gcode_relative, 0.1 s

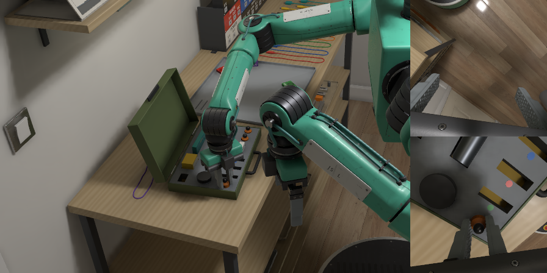R 541 105 47, -1 0 -100, -80 -60 1, 20. L 342 491 343, -1 0 -100, -30 96 0, 110. Base. Camera 295 1333 1118, 19 -79 -59, -98 -16 -10

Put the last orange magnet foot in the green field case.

T1 G91 G1 X0.5 Y0.1 Z-0.4 A0.0 B0.0 C0.0 S30.4
